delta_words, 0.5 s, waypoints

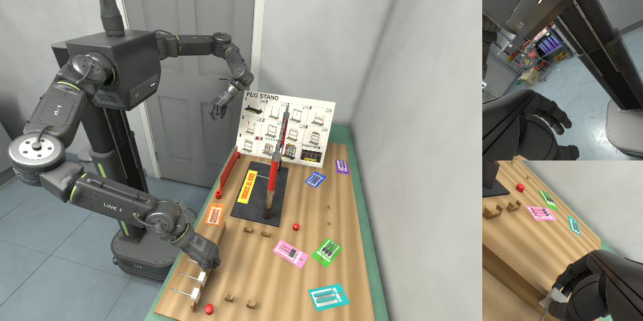R -69 641 370, 3 100 -1, 97 -4 -25, 10, tips 12 28 104, 20 50 105, 5 50 105, -8 34 51, -18 33 47. L -82 494 964, -8 100 -5, 87 9 49, 21, tips 12 -23 105, 20 -57 106, 5 -57 105, -8 -34 55, -18 -33 50. Base. Camera 706, 2 60 80, 100 -4 0

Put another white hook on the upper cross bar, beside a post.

R up 25 tipaway 1 ccw 1 close 10t502515495i499491497m500492496r500501496l500501497 L right 0 close 1t500500500i500500500m500501500r500500500l500500500 B500500500
